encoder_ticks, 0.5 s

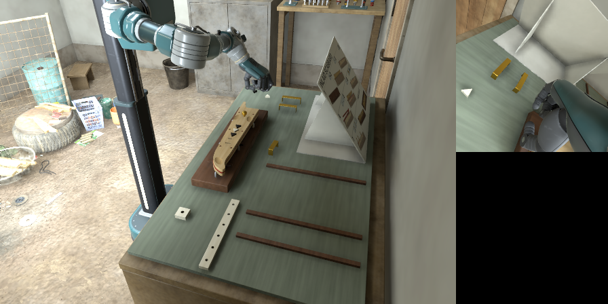R joints 87 26 -106 119 41 -81 101, 473 28 96, -1 0 -100, 100 2 -1, 13, tips 17 27 107, 17 67 108, 7 44 74, -10 40 66, -21 39 60. Torso joints 798. Base. Camera 810 -1137 700, -31 75 -59, 94 35 -4
3032,2346,841,3400,2519,1128,3196,13,17,27,107,17,67,108,7,44,74,-10,40,66,-21,39,60,798,0,0,2048

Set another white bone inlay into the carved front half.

2956,2085,863,3179,2540,996,3351,13,17,26,107,17,66,108,7,44,73,-10,40,66,-21,39,60,796,0,0,2048
